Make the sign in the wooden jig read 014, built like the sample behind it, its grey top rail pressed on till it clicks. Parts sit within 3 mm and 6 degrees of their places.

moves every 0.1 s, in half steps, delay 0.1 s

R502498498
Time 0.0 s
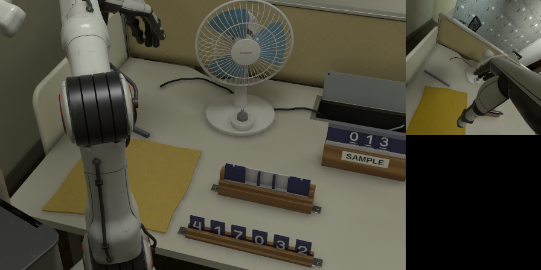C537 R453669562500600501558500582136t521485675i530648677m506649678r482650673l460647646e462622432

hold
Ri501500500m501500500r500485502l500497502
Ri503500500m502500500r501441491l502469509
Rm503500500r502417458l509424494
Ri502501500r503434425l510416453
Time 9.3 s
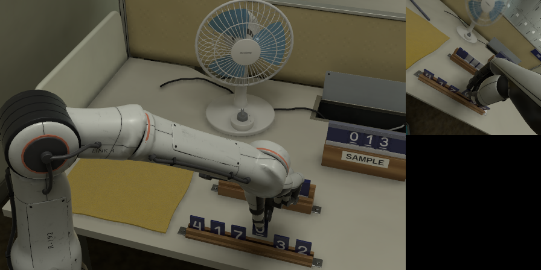C537 R533733486500600500531500595000t522556676i534577678m510577677r486559580l469559573e442621416

R492444568499500490500
R490468587499500490500
R490488593499500490500
R490500593499500488500
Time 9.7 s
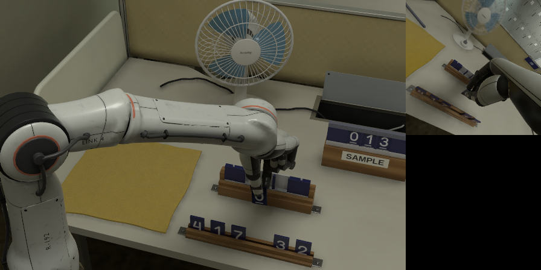C537 R532718500507600499532499595000t522556676i534577678m510577677r485560579l469560572e440621416

R488502595501500488500
R489502583503500488500
R492502572503500490500
R493502556503498494500
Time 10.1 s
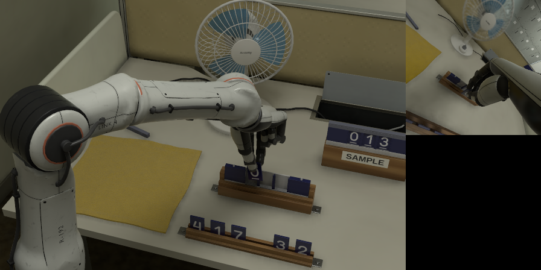C537 R530718520515599497532498595000t522556676i534577678m510577677r485560579l469560572e445622421

R495502538502498496500
R498500522
hold
hold
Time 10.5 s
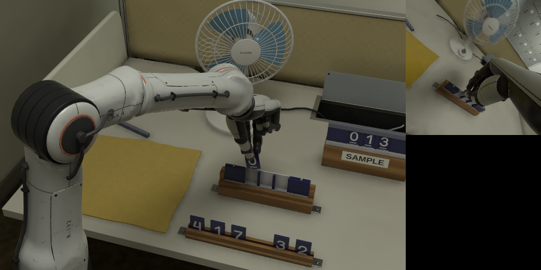C537 R530719530518598497531497595000t522556676i534577678m510577677r485560579l469560572e448623425

hold
hold
hold
hold
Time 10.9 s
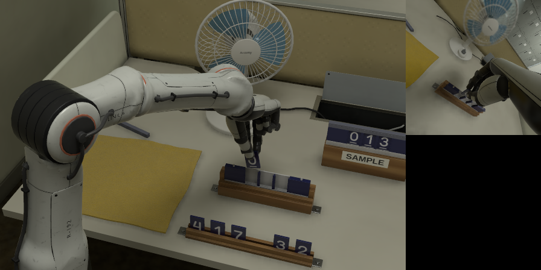C537 R530719530518598498531496595000t522556676i534577678m510577677r485560579l469560572e448623425

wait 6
R498496498
hold
R500498498
hold
hold
R500504504498504500500
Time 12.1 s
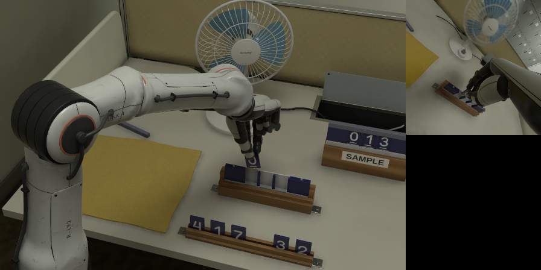C537 R530719530518598498531496595000t522556676i534577678m510577677r485560579l469560572e448623425

R501508508
R501512506498502502500
R500512502
R498510500
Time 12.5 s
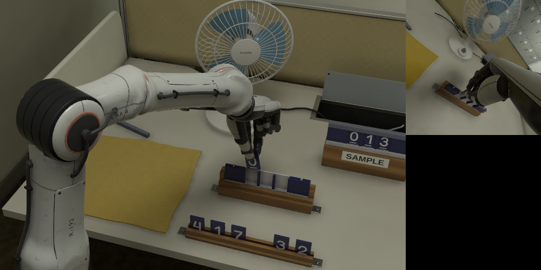C537 R530721531517599496533498594000t522556676i534577678m510577677r485560579l469560572e449623427

R498506500
R500502502502498498500
R499500506500496500500
R495498506500496500500
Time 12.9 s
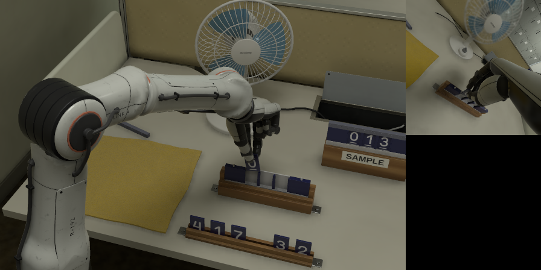C537 R530723532517598497532498595000t522556676i534577678m510577677r485560579l469560572e450623428

R492498503
R498498498503498508500
R506500497505500514500
R512502495506500519500
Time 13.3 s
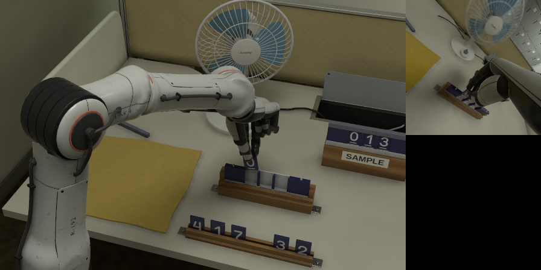C537 R529722533514599498530498595000t522556676i534577678m510577677r485560579l469560572e450623429

R512504495506500519500
R510506495505502514500
R507508495503504510500
hold
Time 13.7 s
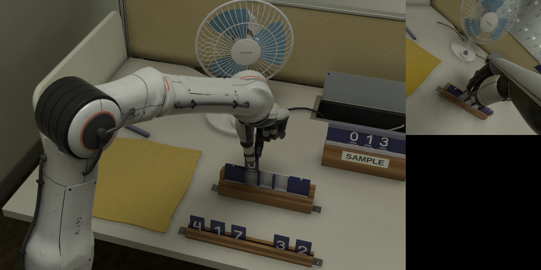C537 R531724532503600501531498595000t522556676i534577678m510577677r485560579l469560572e455624431

R500500496
Rt502515495m499493497r500501500
hold
hold
R500508498500502500500
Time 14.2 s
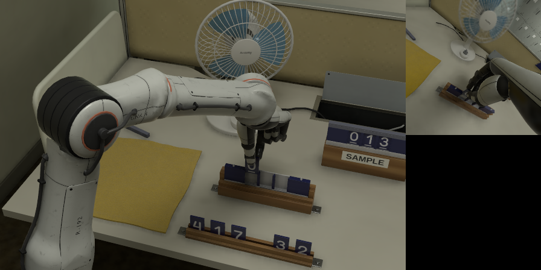C537 R531725532501600502532498595000t522556676i534577678m509577678r486560580l469560572e455625431

R500518498
R500524498
R500524496
R498520496500502500500
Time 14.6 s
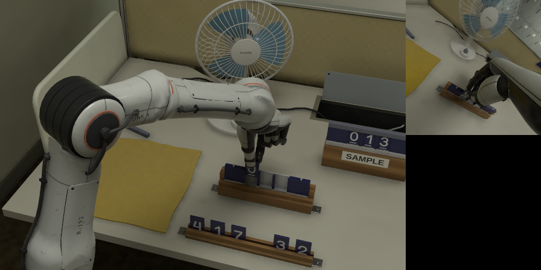C537 R531728532500600502533498594000t522556676i534577678m509577678r486561580l469560572e456625432

R498512498t502511497i499494498m499494498
R500504498t501504499i500498499m500498499
R500500498t500499500i500501500m500501500
Rt500499500i500502500
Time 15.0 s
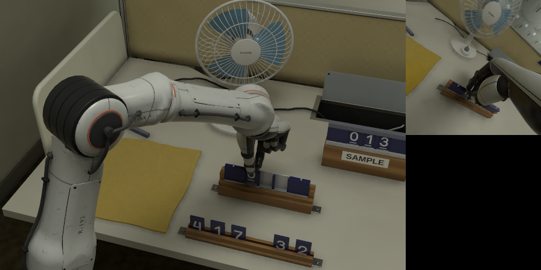C537 R531731531500600501534498594001t522555677i534577678m509577678r486561580l469560572e457625433

Rt500499500i500502500m500502500
Rt500498500i500502500m500502500
Rt500494500i500505500m500506500r500499502l500499502
Ri500505500m500506500r500498506l500500504
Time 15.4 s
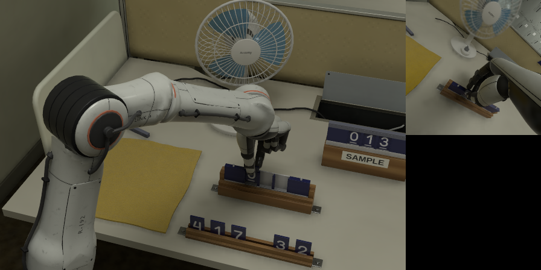C537 R531731531500600502534498594006t522553677i534580678m509580678r486561580l469560572e457625433

Rt500496500r500498505l500498505
Ri499502500r500498509l501497508
hold
Ri500501500r500499506l501498504
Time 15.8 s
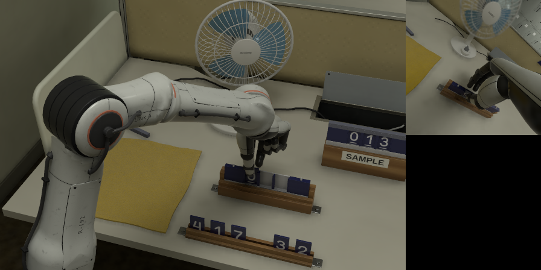C537 R531731531500600502534498594016t521548677i534585678m509586678r486558585l468558577e457625433

Rr500500503l501500502
Rr500500502l501500502
hold
R500496498
R500484498
